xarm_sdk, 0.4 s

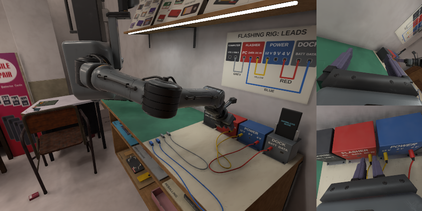R 666 -180 73, 59 35 -73, 52 -86 0, 20. L 411 258 104, 98 -19 -7, -13 -87 47, 94. Base. Camera 256 -880 478, 6 93 -36, 100 -8 -3
right.set_servo_cartesian([666.5, -179.8, 72.6, 179.8, -43.5, 31.3])
right.set_gripper_position(185)
left.set_servo_cartesian([410.5, 258.4, 104.3, 98.6, -61.3, 71.7])
left.set_gripper_position(850)
base.move(0.0, 0.0, 0.0)

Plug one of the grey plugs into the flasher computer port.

right.set_servo_cartesian([628.1, -181.7, 95.4, 179.6, -43.6, 47.0])
left.set_servo_cartesian([410.6, 258.2, 104.3, 98.6, -61.3, 71.7])
base.move(0.1, 0.0, 0.0)
